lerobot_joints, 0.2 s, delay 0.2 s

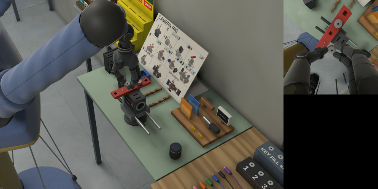R joints 136 19 -122 126 -53 27 -130, 570 -18 246, 0 0 -100, 81 -59 0, 14, tips 0 -19 175, 15 18 177, -15 18 178. Torso joints 628. Base. Camera 406 -1204 1342, 14 70 -70, 98 -20 -1
{"j1.pos": 136.3, "j2.pos": 18.9, "j3.pos": -122.5, "j4.pos": 126.4, "j5.pos": -52.8, "j6.pos": 26.6, "j7.pos": -130.2, "grip.pos": 10, "thumb_x.pos": 0.0, "thumb_y.pos": -19.0, "thumb_z.pos": 175.3, "index_x.pos": 15.2, "index_y.pos": 18.2, "index_z.pos": 177.3, "middle_x.pos": -15.2, "middle_y.pos": 17.8, "middle_z.pos": 177.7, "t1.pos": 627.9, "forward.pos": 0.0, "left.pos": 0.0, "turn_left.pos": 0.0}

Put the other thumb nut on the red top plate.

{"j1.pos": 136.5, "j2.pos": 16.2, "j3.pos": -123.0, "j4.pos": 127.6, "j5.pos": -49.9, "j6.pos": 25.3, "j7.pos": -158.8, "grip.pos": 0, "thumb_x.pos": 0.0, "thumb_y.pos": -3.8, "thumb_z.pos": 169.2, "index_x.pos": 15.2, "index_y.pos": 5.4, "index_z.pos": 172.4, "middle_x.pos": -15.2, "middle_y.pos": 3.4, "middle_z.pos": 172.6, "t1.pos": 627.1, "forward.pos": 0.0, "left.pos": 0.0, "turn_left.pos": 0.0}
